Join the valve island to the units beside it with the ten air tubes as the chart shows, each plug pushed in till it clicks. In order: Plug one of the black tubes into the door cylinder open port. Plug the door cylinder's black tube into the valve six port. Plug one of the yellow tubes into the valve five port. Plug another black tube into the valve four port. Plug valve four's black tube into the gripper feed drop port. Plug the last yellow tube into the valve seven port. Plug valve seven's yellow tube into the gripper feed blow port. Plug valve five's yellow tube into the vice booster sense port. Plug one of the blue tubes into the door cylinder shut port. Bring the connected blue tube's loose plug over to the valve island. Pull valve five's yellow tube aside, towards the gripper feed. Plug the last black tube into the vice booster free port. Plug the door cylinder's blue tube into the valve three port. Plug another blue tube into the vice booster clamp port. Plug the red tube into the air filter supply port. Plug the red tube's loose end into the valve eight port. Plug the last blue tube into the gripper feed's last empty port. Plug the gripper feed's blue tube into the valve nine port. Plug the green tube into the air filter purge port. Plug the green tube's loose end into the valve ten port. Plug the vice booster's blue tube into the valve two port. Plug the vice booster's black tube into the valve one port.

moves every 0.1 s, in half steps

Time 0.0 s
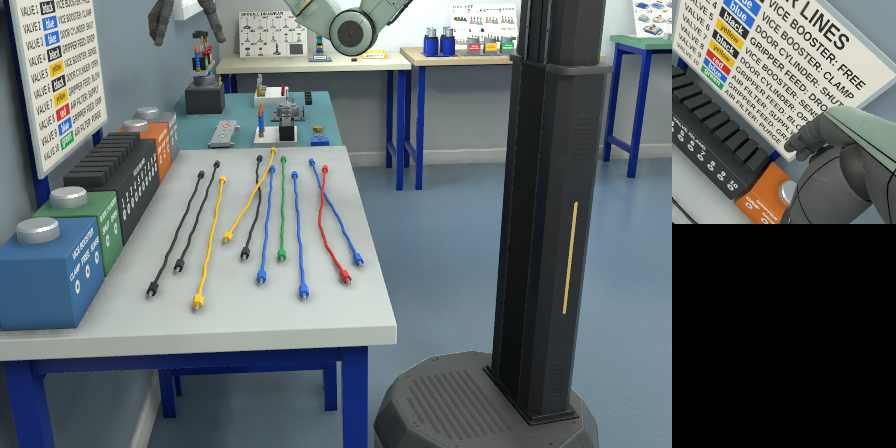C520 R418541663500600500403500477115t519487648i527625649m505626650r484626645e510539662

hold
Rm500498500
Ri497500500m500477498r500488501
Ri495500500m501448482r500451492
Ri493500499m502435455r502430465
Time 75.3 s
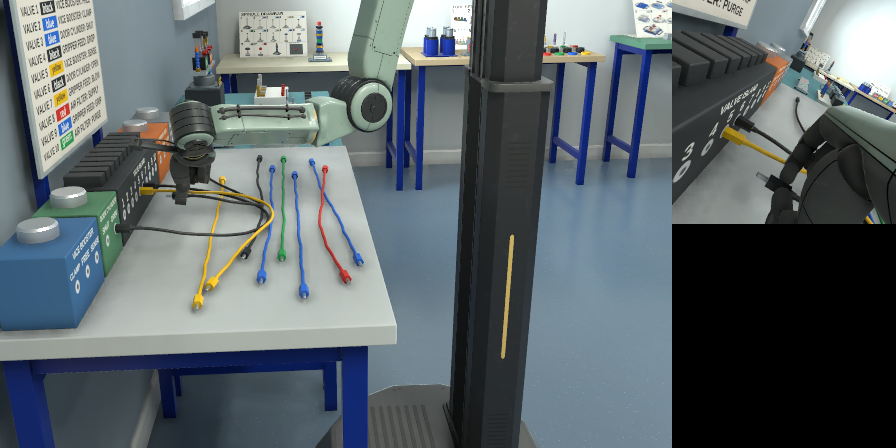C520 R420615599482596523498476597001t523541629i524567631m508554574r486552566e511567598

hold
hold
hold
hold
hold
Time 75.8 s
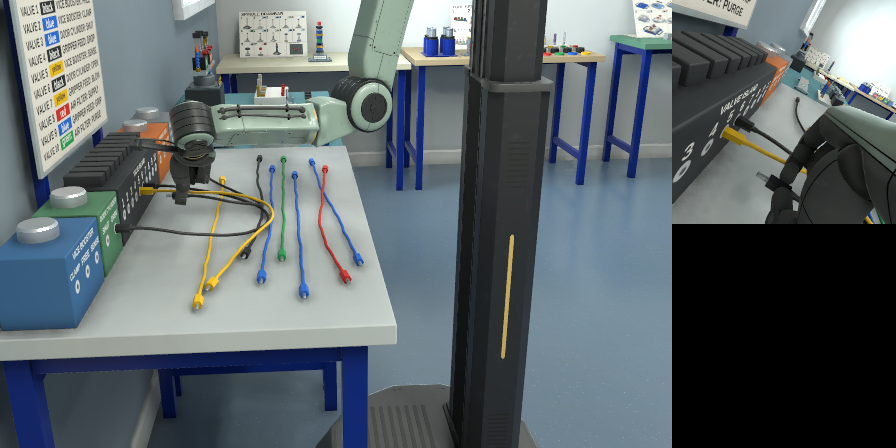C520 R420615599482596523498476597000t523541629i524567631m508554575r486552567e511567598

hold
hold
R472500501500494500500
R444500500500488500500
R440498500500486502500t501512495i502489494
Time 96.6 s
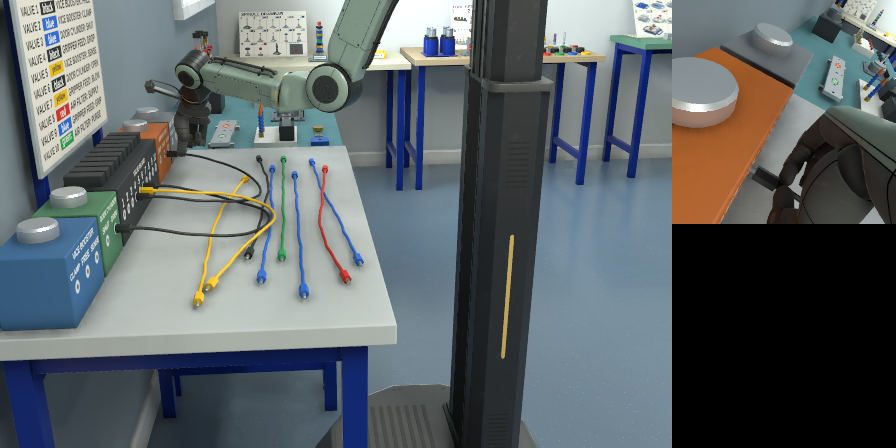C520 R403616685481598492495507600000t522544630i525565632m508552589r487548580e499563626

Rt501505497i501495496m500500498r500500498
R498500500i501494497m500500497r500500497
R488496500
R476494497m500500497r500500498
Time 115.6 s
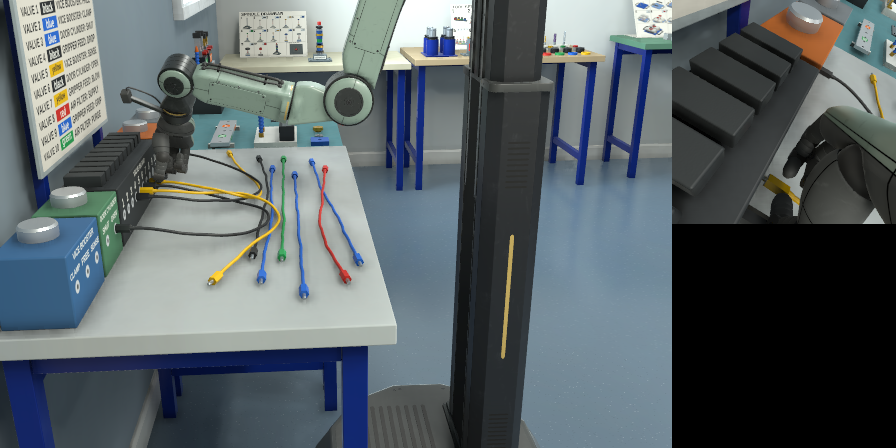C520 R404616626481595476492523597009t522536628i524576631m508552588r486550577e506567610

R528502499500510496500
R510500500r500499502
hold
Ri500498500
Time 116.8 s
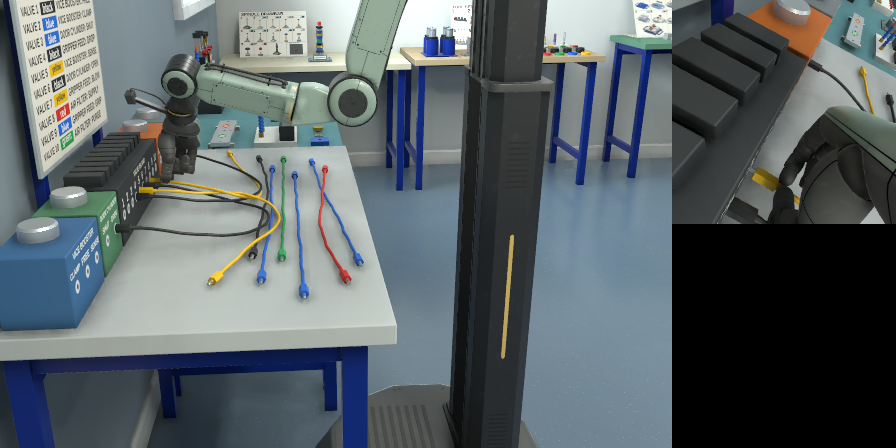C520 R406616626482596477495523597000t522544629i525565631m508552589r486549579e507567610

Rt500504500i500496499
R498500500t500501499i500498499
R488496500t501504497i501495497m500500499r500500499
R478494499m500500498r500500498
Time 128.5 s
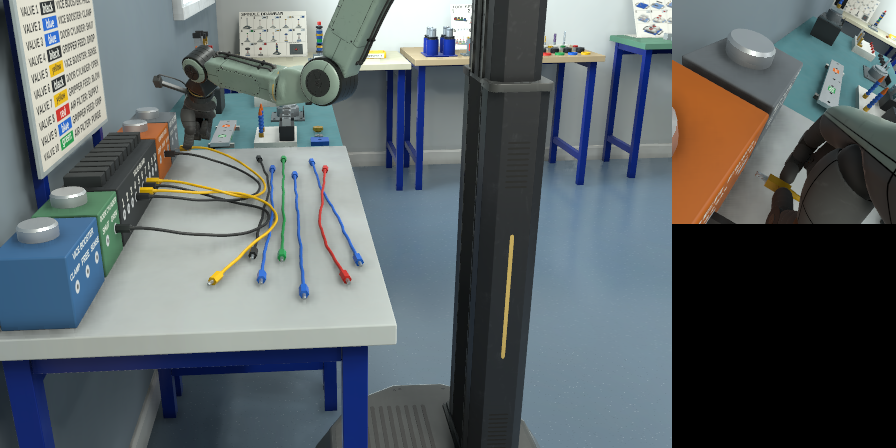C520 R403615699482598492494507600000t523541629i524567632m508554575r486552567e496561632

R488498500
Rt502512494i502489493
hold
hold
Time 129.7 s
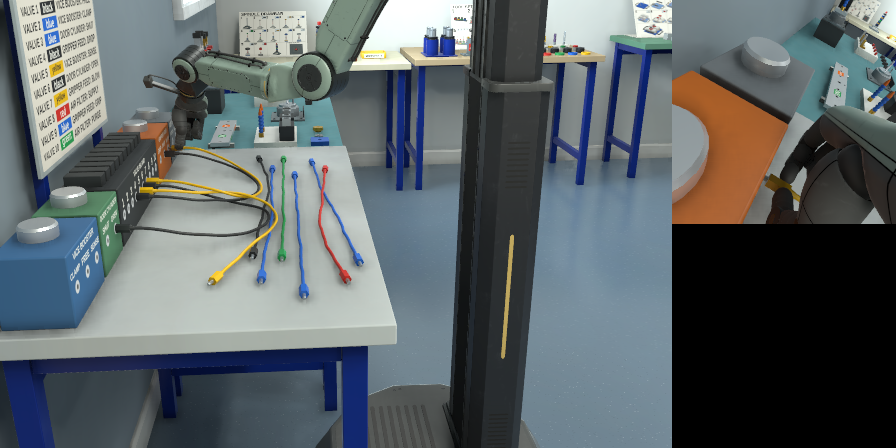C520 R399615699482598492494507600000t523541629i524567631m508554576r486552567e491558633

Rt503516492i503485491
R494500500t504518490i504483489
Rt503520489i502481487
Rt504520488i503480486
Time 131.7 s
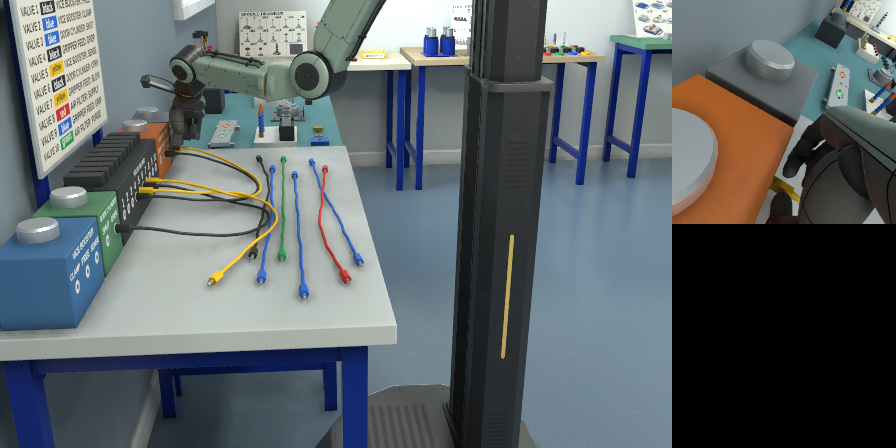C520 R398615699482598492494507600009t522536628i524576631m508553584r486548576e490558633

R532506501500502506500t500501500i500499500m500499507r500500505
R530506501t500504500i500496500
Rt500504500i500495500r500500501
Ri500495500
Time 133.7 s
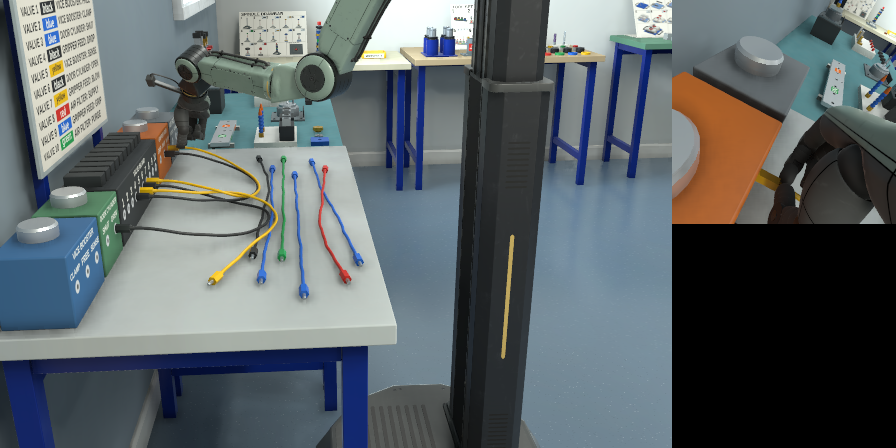C520 R400615699481598491496508600000t522546628i525566632m508552586r486549576e492559633

R466492507t500503499i501493496m500500499
R468496505t500504499
R470500501t501505498i502492496m500500498r500500499
R484502499t501506498
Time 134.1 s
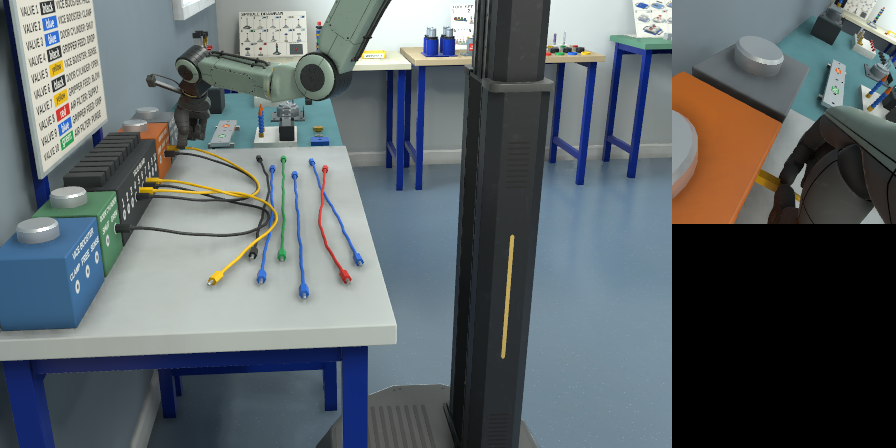C520 R400615699480598492496508600000t522545628i525565632m508552584r486549575e492559633

R502502500
R506502498t501507497i502491495m500500499r500500499
R504502498
Rt500509496i501490494m500501499r500500499
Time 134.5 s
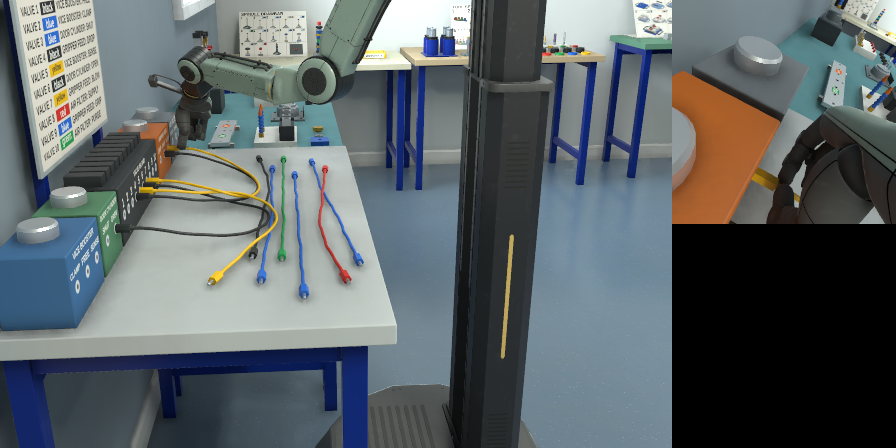C520 R401615699479597492495507600000t523545629i526565632m508552583r486549574e494560632

R502502500
Rt500510495i501489493m500500499r500500499
R504502500t501507496i502492494
Rt500501498i500500497m500500503r500500503
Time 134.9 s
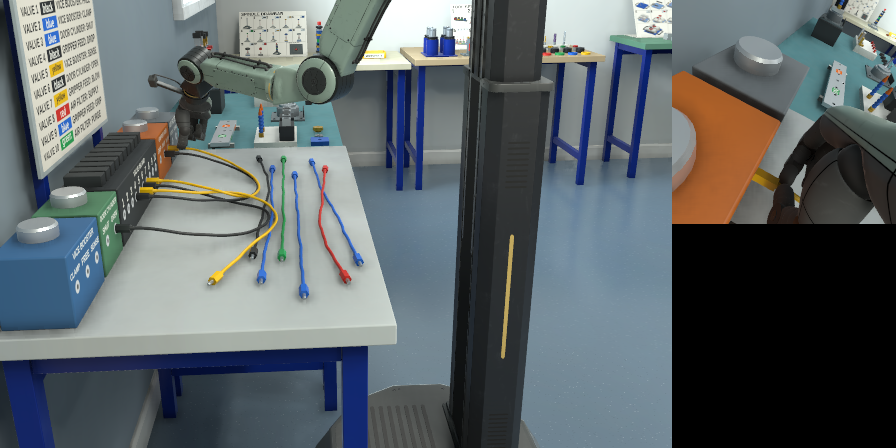C520 R401615699479597492495507600000t523545629i525564632m508553582r486549573e494560632

Rt499495500i499508499m500498505r500499506
Rt499494500i499509499r500499506
R502500498t499493501i499509501m499500504
Rt500497500
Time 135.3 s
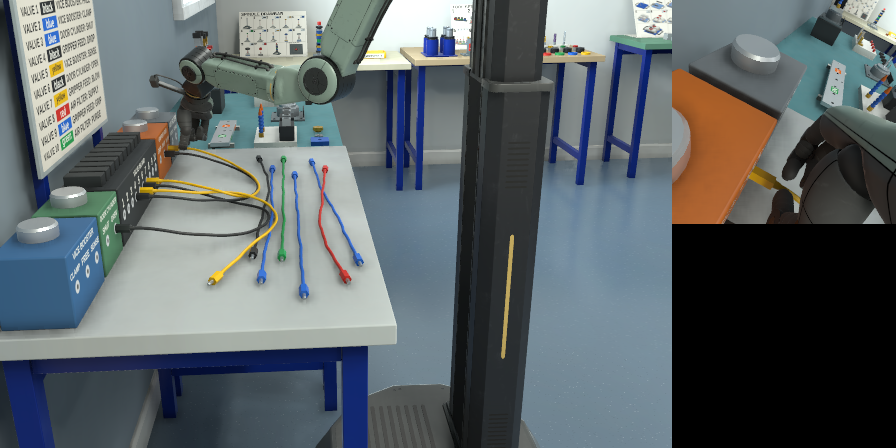C520 R401615699479598492495507600004t522539629i524574630m508551588r486548580e495560632

Rt500499500i500501500
Rm500501501
R506484500
R518460497
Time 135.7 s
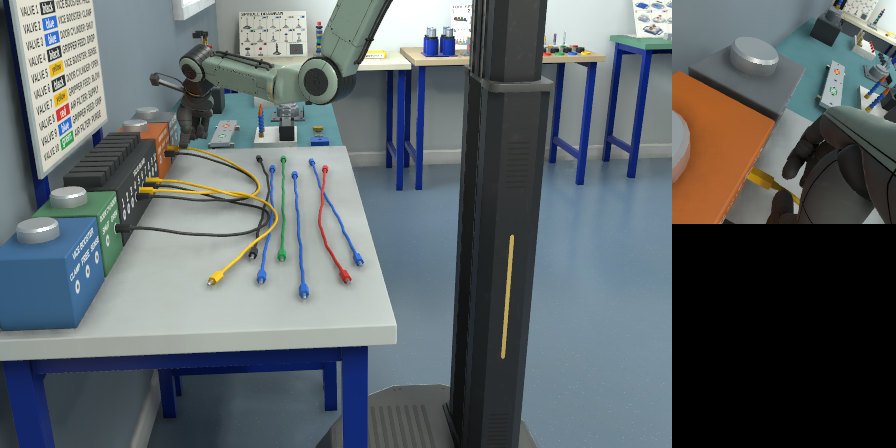C520 R402613699479598492495507600006t522539628i524574630m508552589r486548580e495560632

R529450471500494500500
R538456439502484500500t500499500i499501500
R537470413502480500500t500496500i499503500
R533486399500480500500
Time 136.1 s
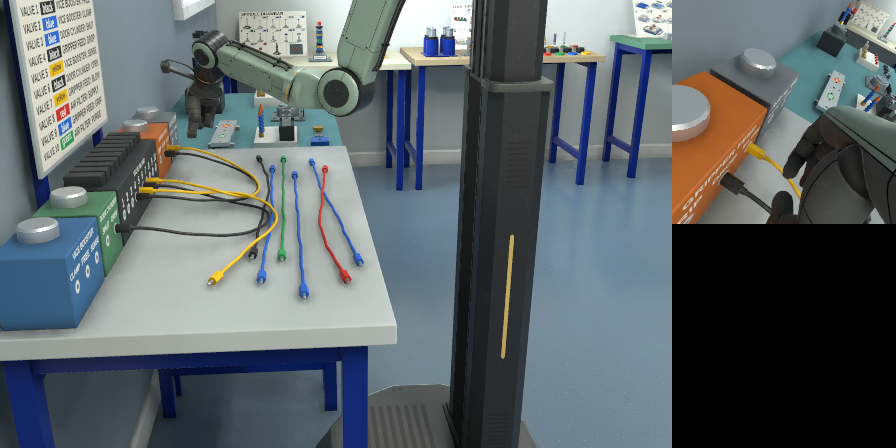C520 R410604684480597491484505599009t522537628i523576630m508553589r486548580e505565625

R530496393500478500500
R528500393500478500500i500501500
R526502393498478500500
R526502393498478500500
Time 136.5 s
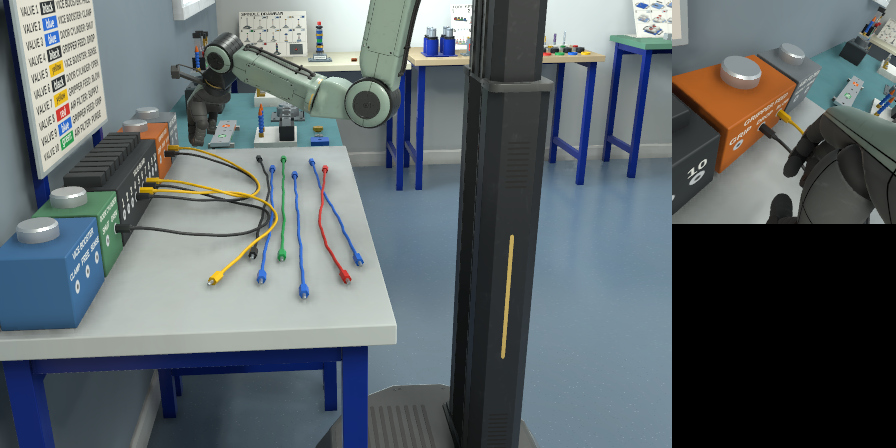C520 R416604661481597489468505595011t522535628i523578631m508553590r486548580e518569616

R528502393498480502500
R528502393498480502500
R528502393500478500500
R526502393500478500500
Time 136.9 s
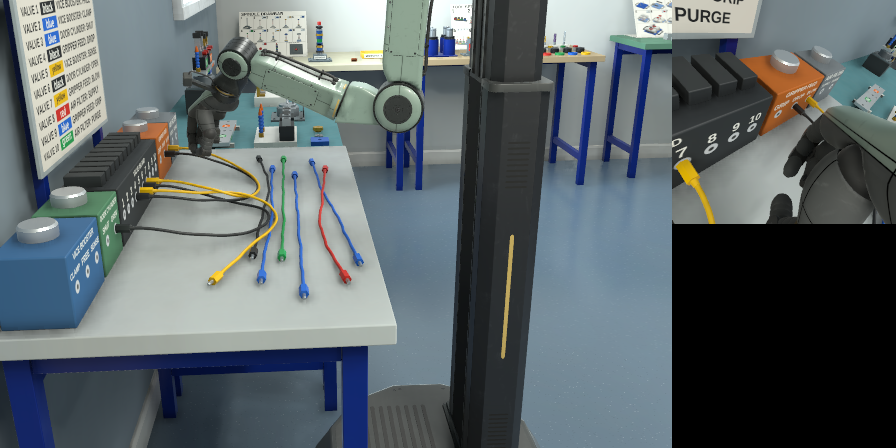C520 R422604638482597487454503589011t522535628i523578631m508553590r486548580e531571611

R526502395498478500500
R526502395498478500500
R528502393498478502500
R528502393498478502500
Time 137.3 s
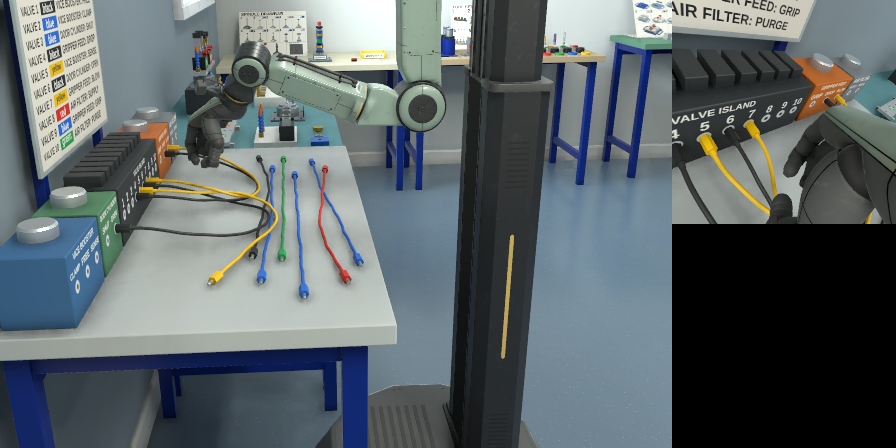C520 R428604615483597485441502581011t522535628i523578631m508553590r486548580e541571611

R526500393496478500500
R526500391496478500500
R526502393498478500500
R528502393498478500500
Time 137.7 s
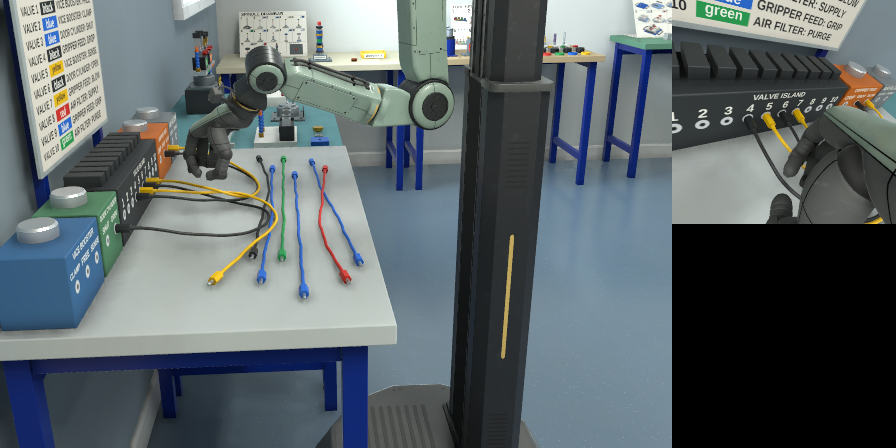C520 R433604594485597483430502572011t522535628i523578631m508553590r486548580e544570614

R526502393498478502500
R526500393498478502500
R526500393498478500500
R526502393498478500500
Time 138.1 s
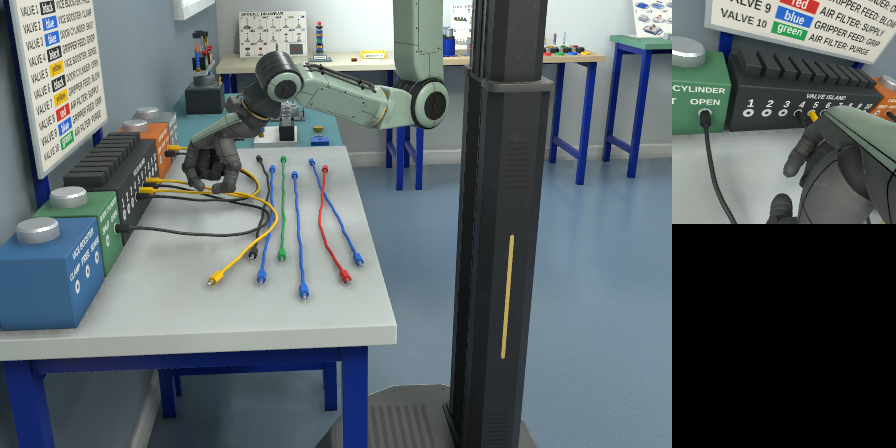C520 R439604568486597480419500558011t522535628i523578631m508553590r486548580e542571615

R526502393496478500500
R526502393496478500500
R526506393498478500500
R526512393498478500500
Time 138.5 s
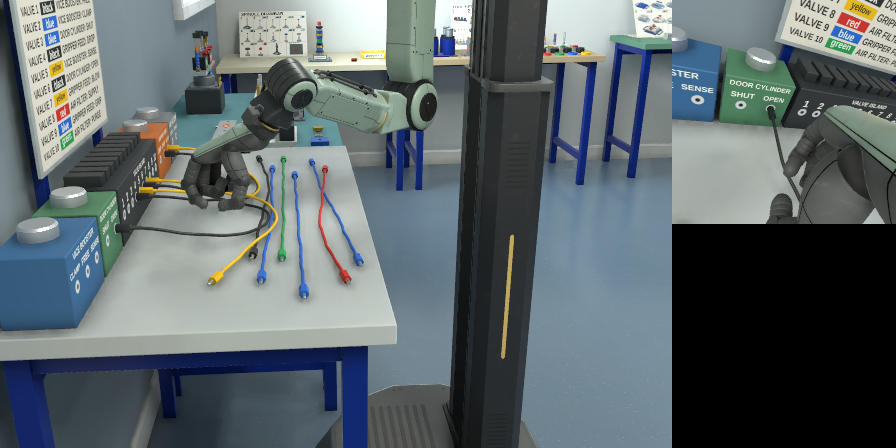C520 R444605548488597478412500547011t522535628i523578631m508553590r486548580e536571612

R525524401498480500500
R521536415498482500500
R514544440498486500500
R509548466498490500500
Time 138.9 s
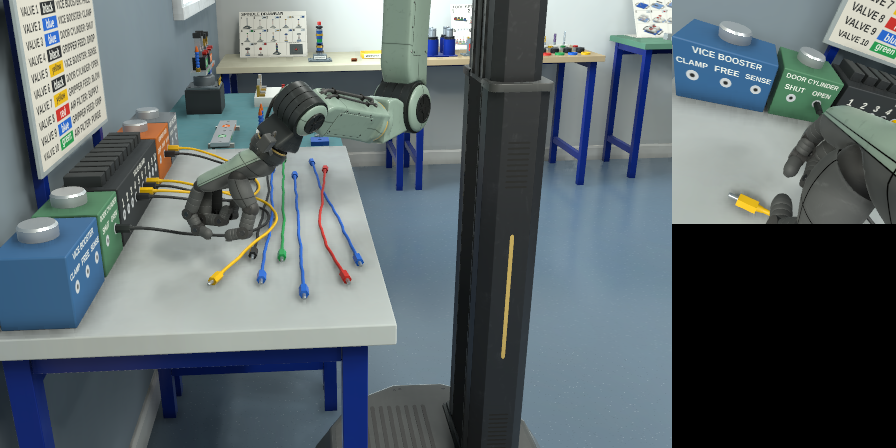C520 R449613529491597477406500534011t522535628i523578631m508553590r486548580e532571607

R505536484
hold
hold
R496518490
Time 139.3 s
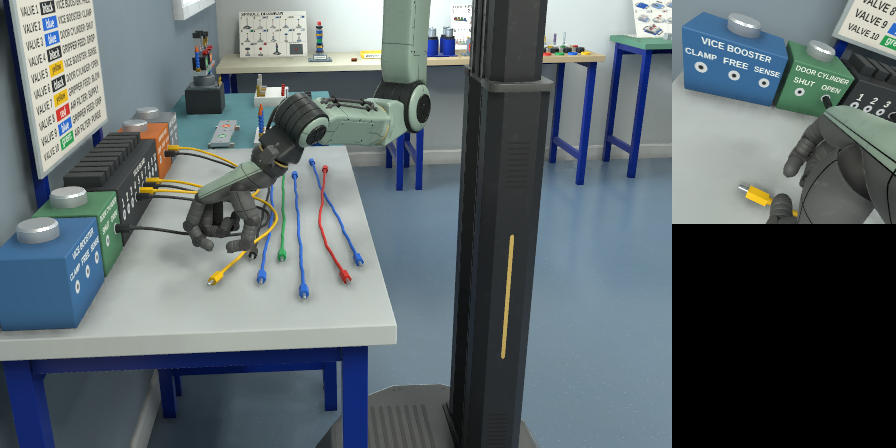C520 R449617527491597476406500533011t522535628i523578631m508553590r486548580e532571607

R495536480500498500500
R493540480
R494538488500498500500
R498530494
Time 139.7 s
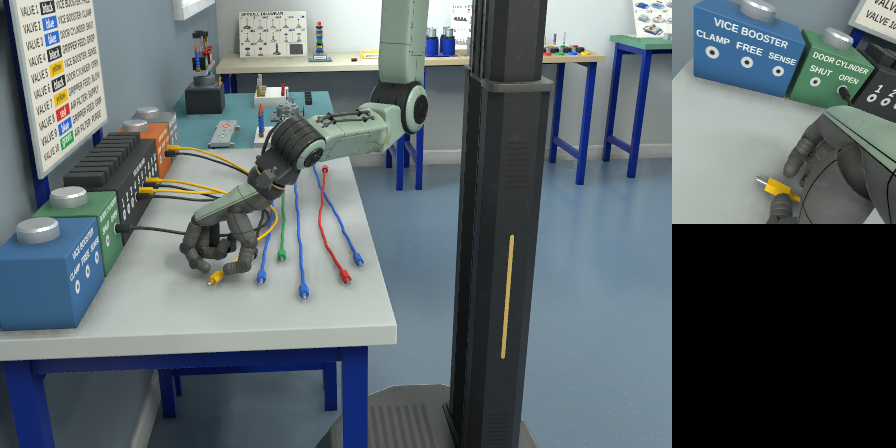C520 R448625524492597476405500532011t522535628i523578631m508553590r486548580e530571604

R500520498
hold
R500502500
R500500500
Rt500503500i500497500
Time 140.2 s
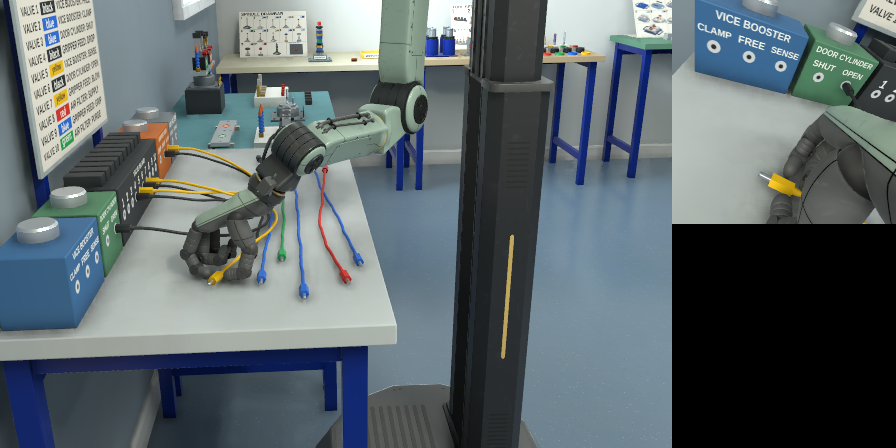C520 R448627524492597476405500532011t522535628i523578631m508553590r486548580e530571604

Rt500505500i500495500
hold
Ri500495500
Ri501495500
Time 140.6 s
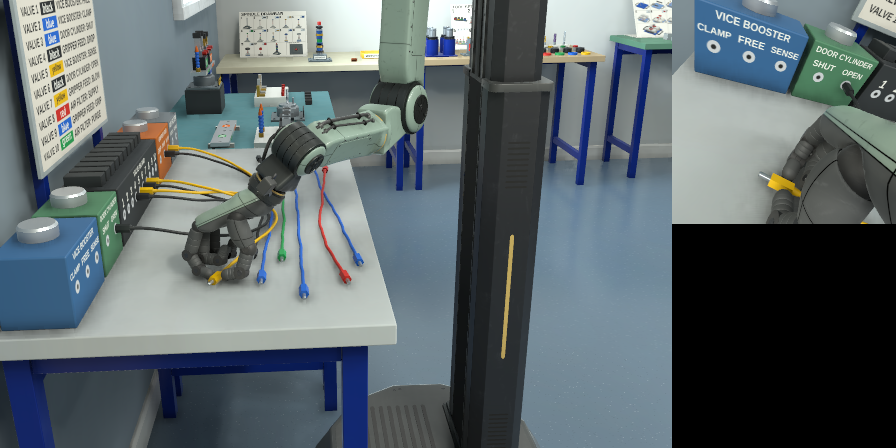C520 R448627524492597476405500532004t522540628i524573631m508553589r486548580e530571604

Ri501495500
Rt500501500i501495500
Rt500500499i500499499
Rt501502499i500498498m500500497r500500498
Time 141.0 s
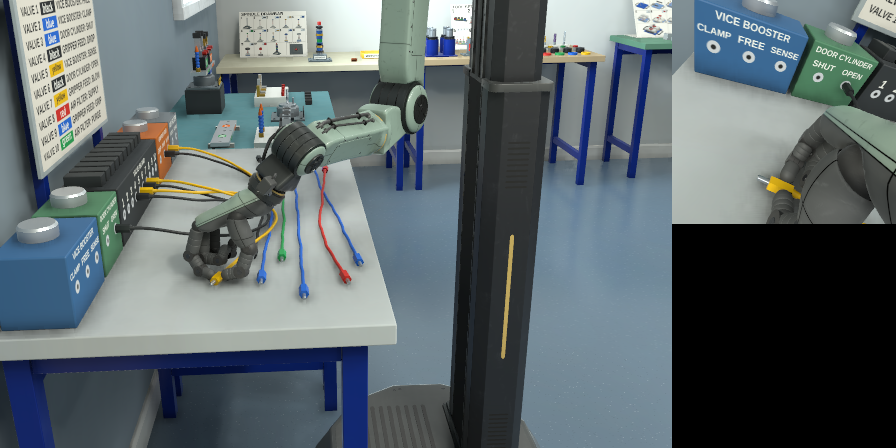C520 R448627524492597476405500532002t522539628i525569631m508553589r486548580e530571604

Rm500500496r500500496
R500492500t501504499i501497499
R500476500m500500496r500500496
R500460500t500504499i500496499m500500496r500500497
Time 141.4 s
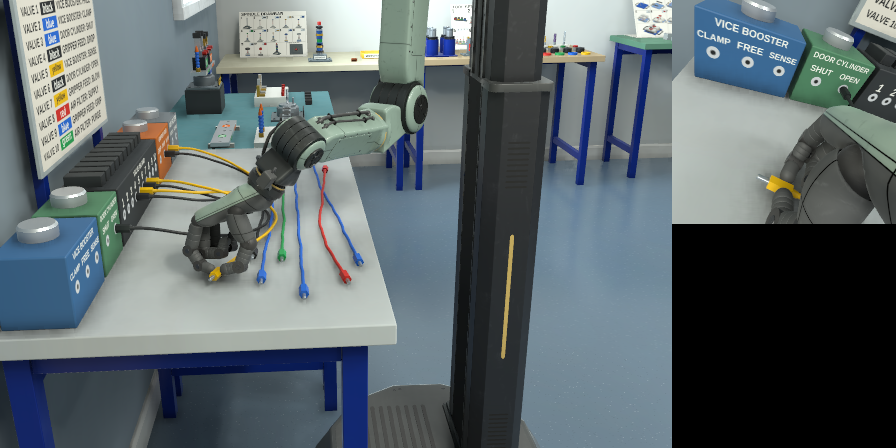C520 R448624524492597476405500532001t523541628i525568630m508553584r486548575e530571604

R500448500t500505498i500495498m500500496r500500497
R500458500t500506498m500500496r500501497
R500480500i501494497m500500496r500501497
Rt500505498i501495498r500501497
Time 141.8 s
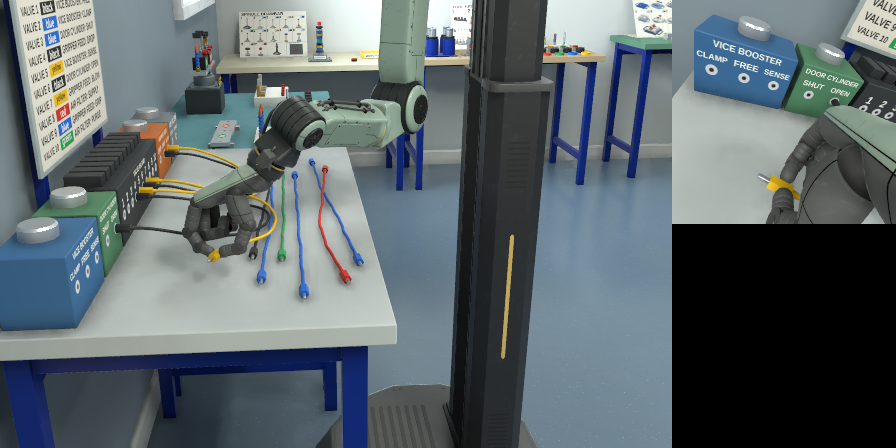C520 R448617524492597476405500532000t523541629i524568631m508553579r486549571e530571604

Rt500503499i501496499m500501497r500501497
Ri501497499m500501500r500501499
R496492500500504500500t500505498i501495497m500500501r500501501
R488480498500512498500t501508496i501492495
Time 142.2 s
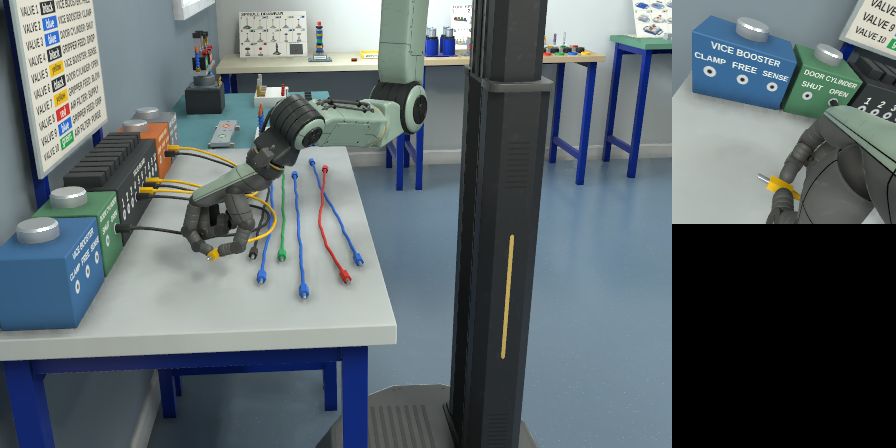C520 R448616524492597476406500533001t522541629i525568631m508554578r486550570e530571603

R482472497500522498500t501510496i501491495m500500499r500501499
R482474497500530496500t501511495i502490494
R482478495500534496500m500501498r500501498
R480482495500536496500t501511494i502489493
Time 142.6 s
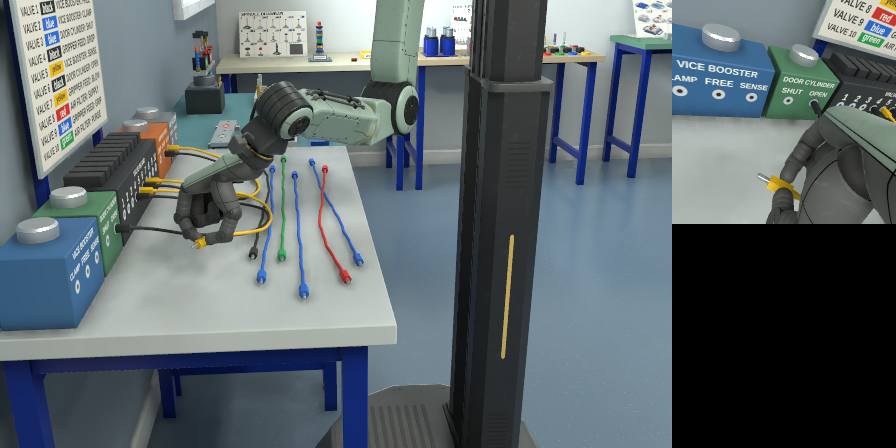C520 R443610523488597478416503555000t523541629i525568631m508554577r486552569e525569595

R478484495500538496500t501512494i502488493
R478486495500538496500t501513494
R476488495500536496500i503487492m500499501r500499501
R474492495498536496500t502514493
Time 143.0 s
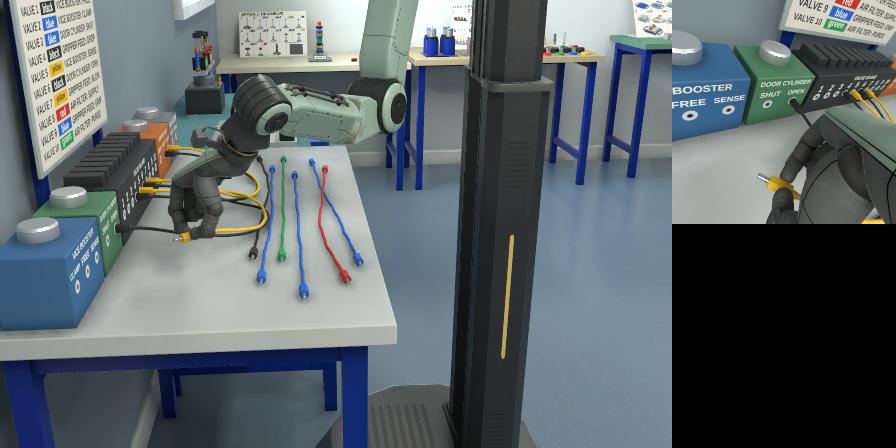C520 R438607522485597480435505576000t523542629i525568631m508554577r486551569e518566585

R472496495498536496500i503486492
R472500495498536496500t501514492i501485491
R472504493498538496500t501515492
R474506493498538496500i498485490
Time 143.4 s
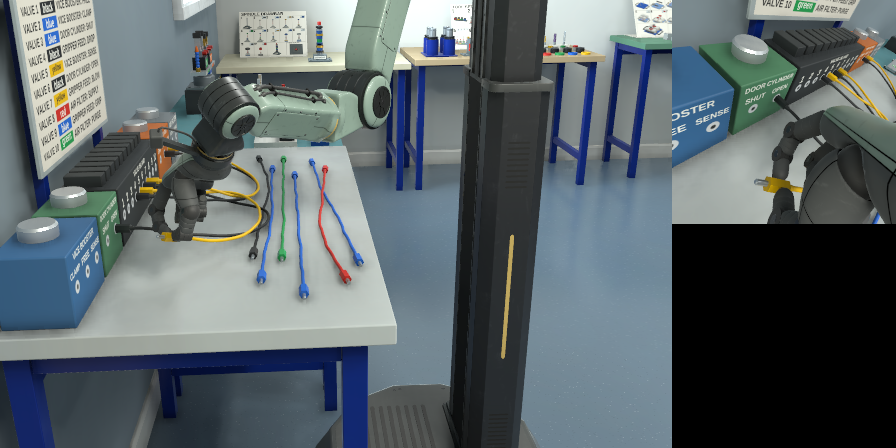C520 R432608521482597483460509591000t521542629i534565630m508553578r486551569e509561575

R474508495498536498500t503517491
R476510495498536498500t505517490i494486491
R478512495496534498500
R478512497496532498500t506518490i499483489m500501499r500500499
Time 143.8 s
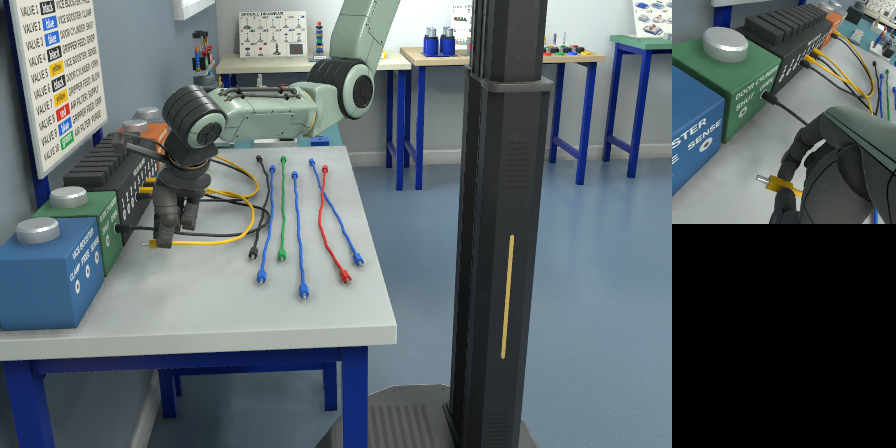C520 R427611520480597486485511598000t521542628i527568632m508553578r486551569e501555567

R476516497498524498500
R470524497498512500500t506518490i502481487r500501499
R476522499
R488510500t506519489i503481486m500500499
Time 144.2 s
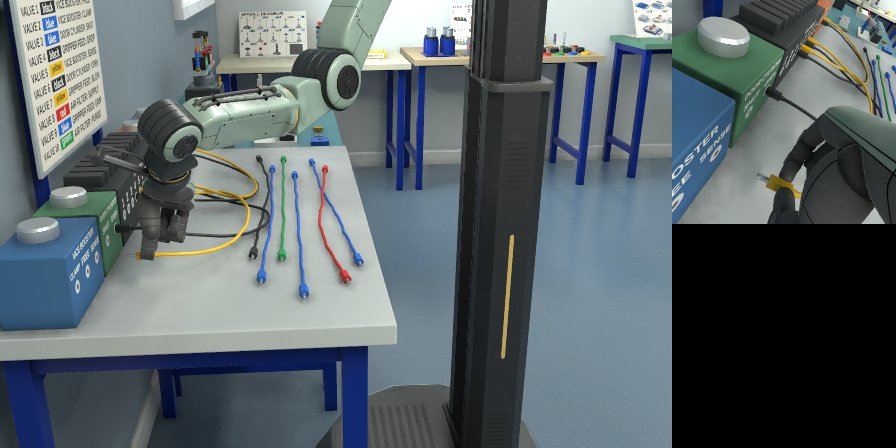C520 R421615520479597487494512599000t521542628i525568632m508554577r486552568e495550563

R498500500500500500500
Rt505516492i503484489r500500499
Rt505511494i502488492m500501498r500501498
Rt504509496i502491494
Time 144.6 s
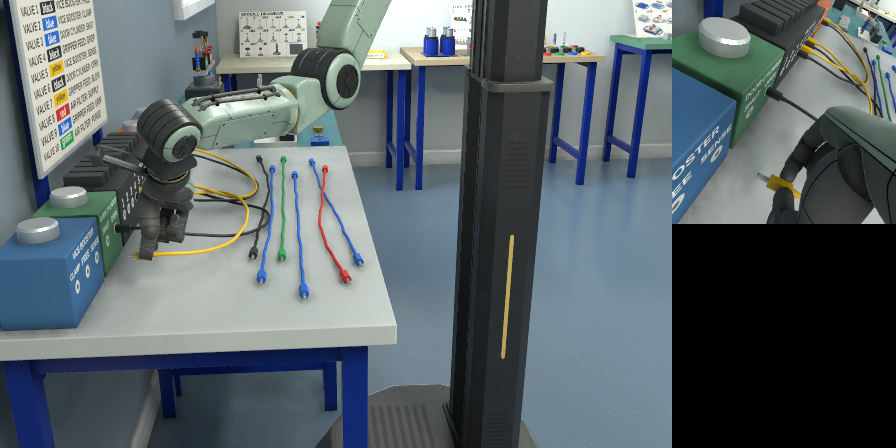C520 R421615520479597487494512599000t523542628i525568632m508555575r486552567e494550562

Ri502491494m500500499
Rt502509496
hold
R490500500
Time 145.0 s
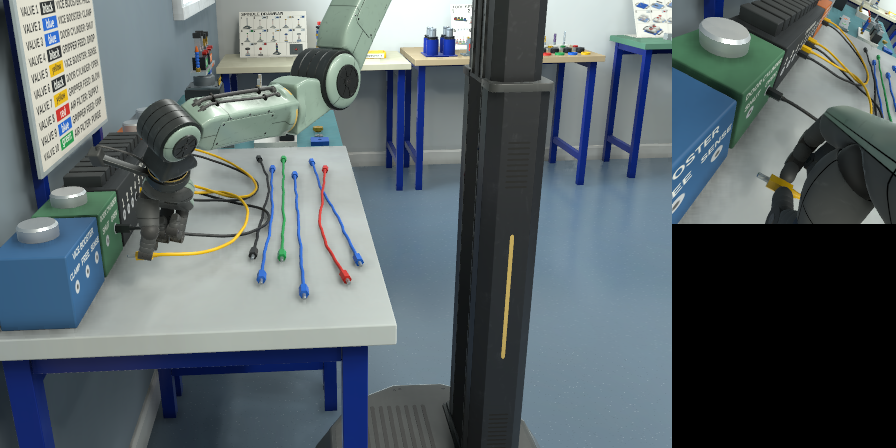C520 R421615520479597487494512599000t523542628i525568632m508554575r486553566e495550562

R468500497500500498500m500500501r500499501
R456500497
R456500497t503510496i502490494
R468500499t503512494i503488492
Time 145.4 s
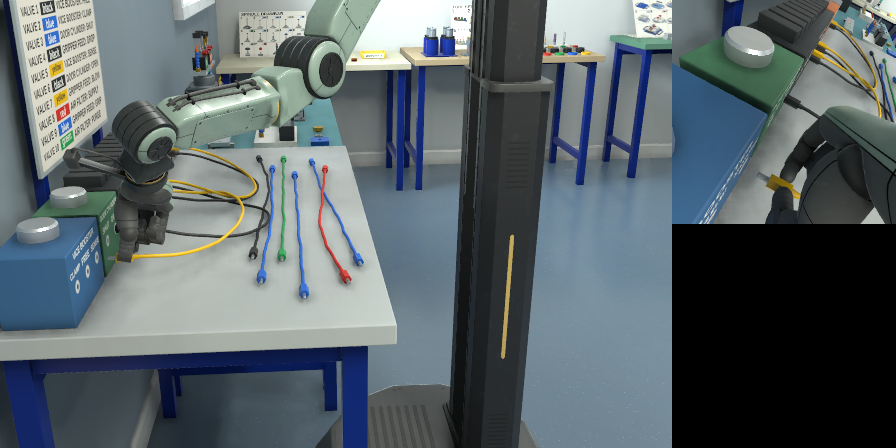C520 R413615519480597487494512599000t523542629i525568632m508554576r486552567e488544559

Rt503514493i503486491
R498498502
Rt502509496i499490494m500500499
Ri496490493
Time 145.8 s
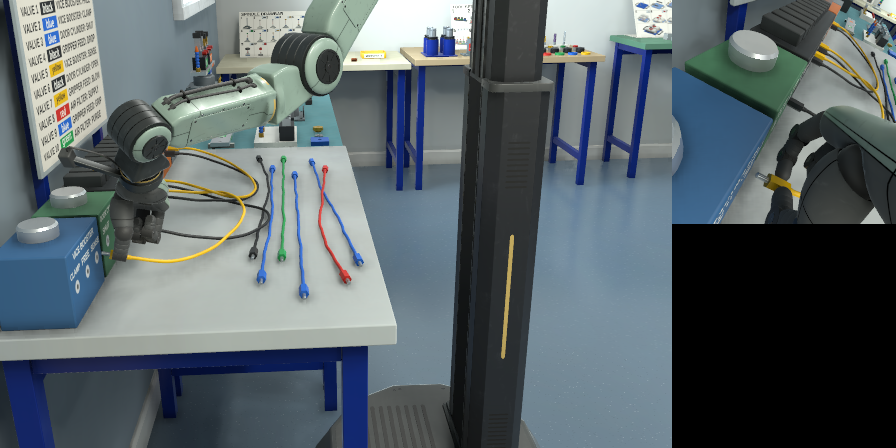C520 R412615519480597487494512599000t524542629i529567631m508554575r486552567e487543558

hold
Ri499490494m500500501
R500500500
Ri501491495
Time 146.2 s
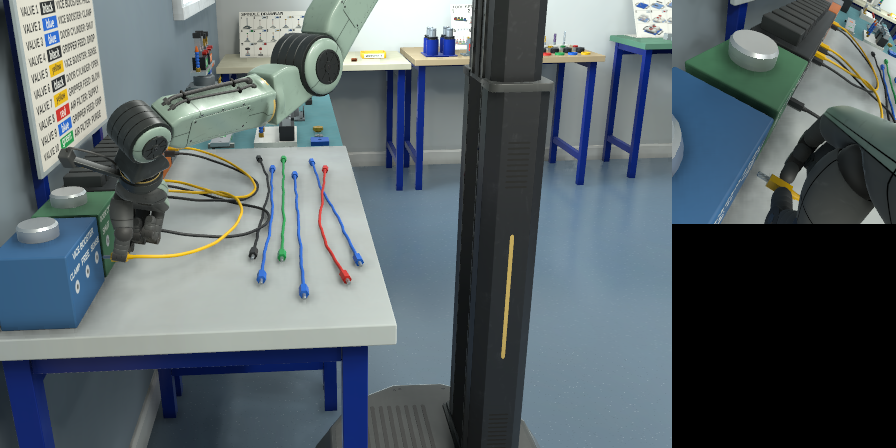C520 R412615519480597487494512599001t524541629i525568631m508554576r486552567e487543558

hold
R498500500
R492500498
R486500498
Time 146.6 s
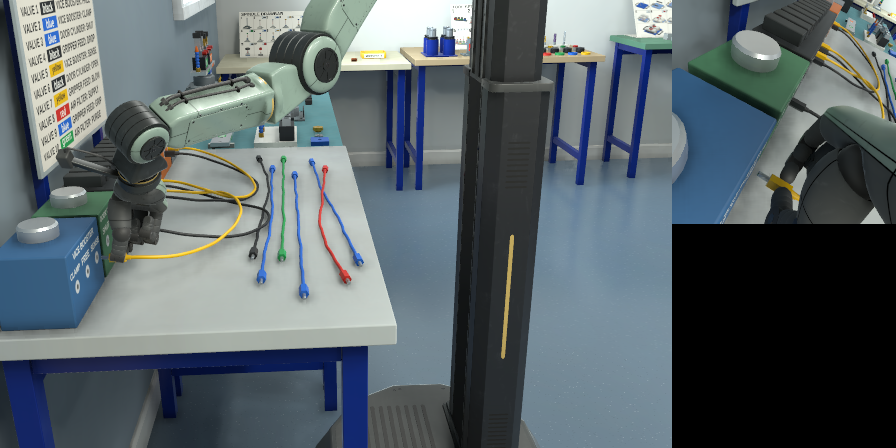C520 R410615519480597487494512599001t524541629i524568631m508554576r486552567e486542558

R486500500
R488500500
R488500500
R488498500t502510495
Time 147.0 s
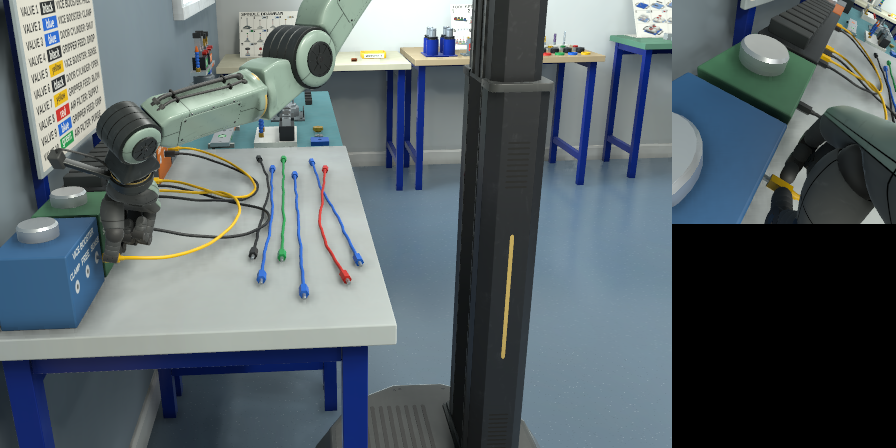C520 R408615519480597487494512599001t524541629i524568631m508554576r486552567e484539557

Rt502512494i502488493
Rt503514493i503486492
Rt503516491i503485490
Rt503518490i504483489
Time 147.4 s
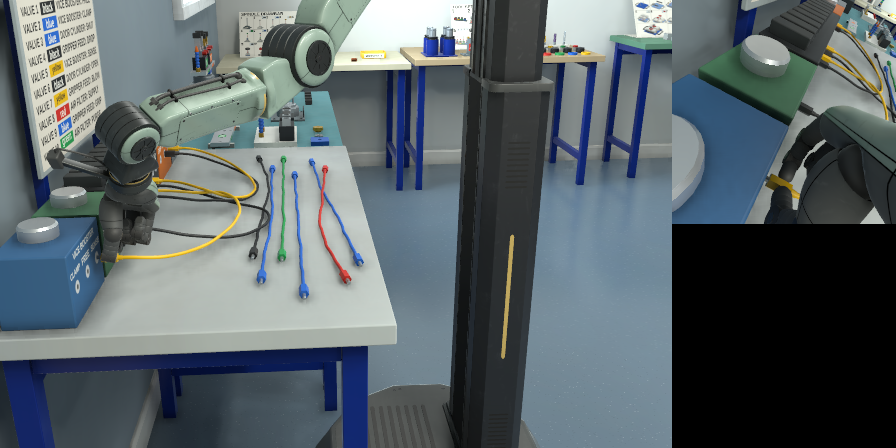C520 R408616519480597487494512599000t524542629i527568632m508554576r486552567e483539557

Rt502519489i502480486
hold
Ri504481488
Rt503519490
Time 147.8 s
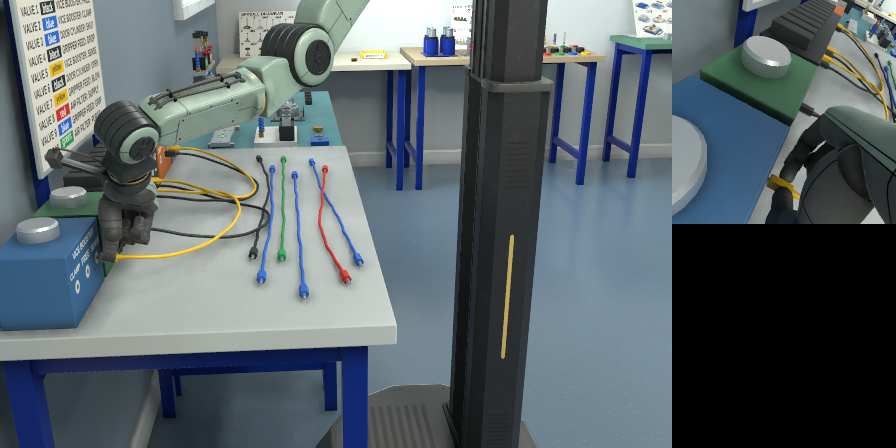C520 R407615519480597487494512599000t523542629i524568631m508554576r486552567e483539556

Rt503517491i503483489
R498502500t503513494i503487492m500500499r500501499
R496502500t502507496i502492495
Rt500502499i500498499m500500499r500499500
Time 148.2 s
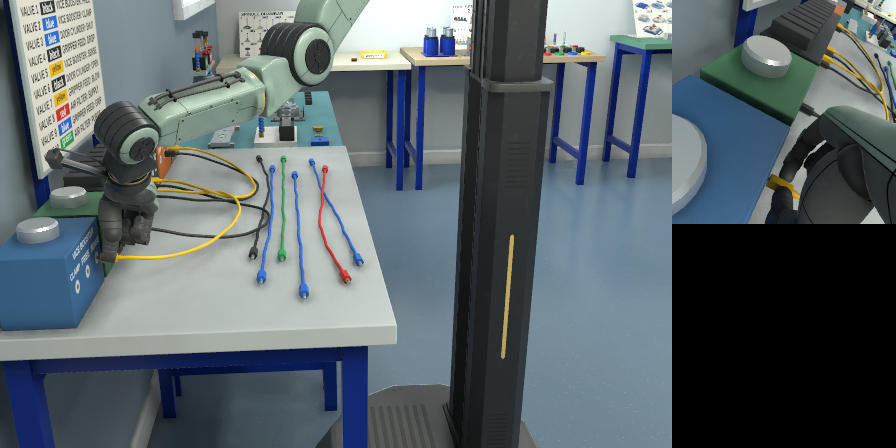C520 R407615519480597487494512599000t524542629i526568632m508554575r486552566e483538556

Rt500499500i499500500m500500501r500499501
Rt500499500i499501500m500500501
R496500498t500499500
Rt500498500i500501500
